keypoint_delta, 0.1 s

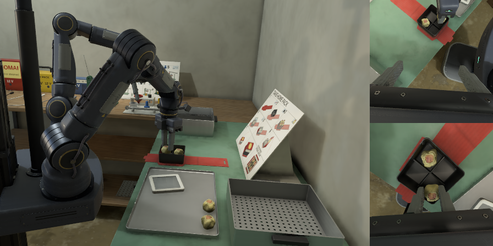R -44 443 1095, 0 100 0, 68 0 -74, 28. L -135 293 1283, 25 88 -40, -84 0 -54, 110. Base. Camera 507, 2 30 95, 100 -5 0

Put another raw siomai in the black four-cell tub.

R500516499503499498497499504 L500500500
